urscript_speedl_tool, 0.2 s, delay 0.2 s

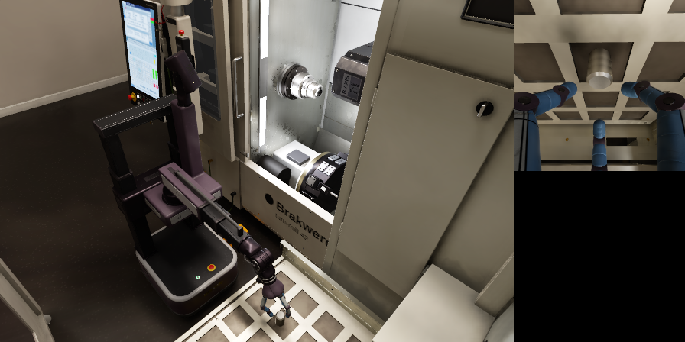R 104 1274 672, 31 89 -35, 94 -23 25, 63, tips 0 -40 146, 34 20 147, -34 20 147. Camera 1363, 0 63 78, 100 -1 0

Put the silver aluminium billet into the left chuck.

speedl(in_tool([0.041, -0.024, 0.089, 0.00, 0.00, 0.00]), a=5)
rq_move(142)
set_thumb([0.000, 0.000, 0.000])
set_index([0.000, 0.000, 0.000])
set_middle([0.000, 0.000, 0.000])
